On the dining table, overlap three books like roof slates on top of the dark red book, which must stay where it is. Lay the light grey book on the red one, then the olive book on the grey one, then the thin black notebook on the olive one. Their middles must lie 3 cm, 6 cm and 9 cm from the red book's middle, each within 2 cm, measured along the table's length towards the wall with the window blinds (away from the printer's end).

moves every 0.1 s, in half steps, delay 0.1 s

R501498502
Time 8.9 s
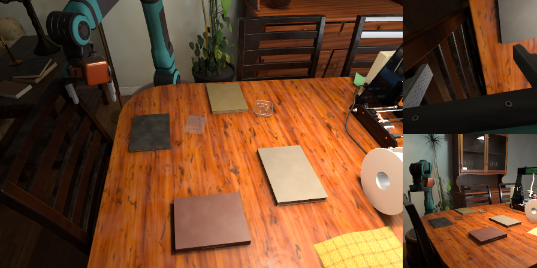C544 R409621417500600500599500511110

R525504515502510499500
R561512536504524495500
R594520556508536493500
R612522566509542492500
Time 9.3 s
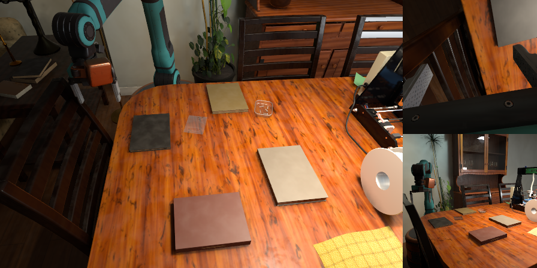C544 R414622420501600502600498504110

R614526567511544491500
R616526566511544491500
R616526566513544490500
R616524566511544491500
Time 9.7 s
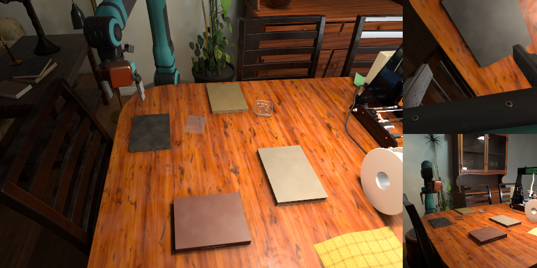C544 R433627431507600507597495478110

R616526566510544489500
R616526566510544489500
R616526566510544489500
R616524566512546488500
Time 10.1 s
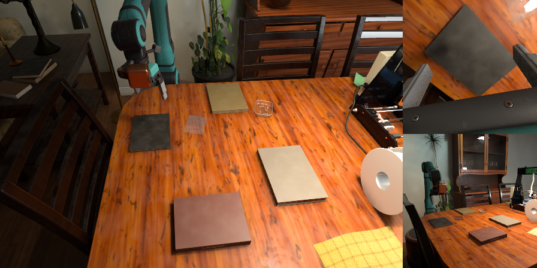C544 R452632442514599510588492454110

R616524566512546488500
R616524566512546488500
R615526564511544491500
R615526564511544491500
